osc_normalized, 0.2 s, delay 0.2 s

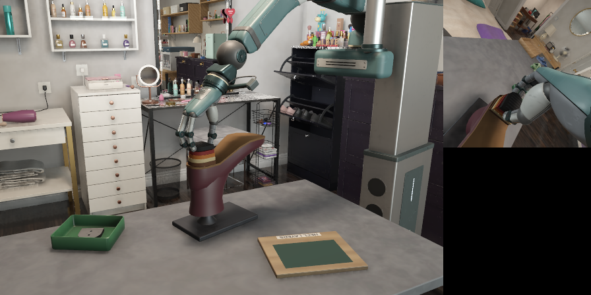R 43 745 225, 1 2 -100, -2 100 2, 43, tips 14 13 124, 21 70 125, 4 72 125. Base. Camera -704 1312 473, 73 -63 -26, -65 -76 -1

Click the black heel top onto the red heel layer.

[0.000, 0.000, -0.007, 0.000, 0.000, 0.000, 0.41, 0.000, 0.000, 0.000, 0.000, 0.000, 0.000, 0.000, 0.000, 0.000, 0.000, 0.000, 0.000]
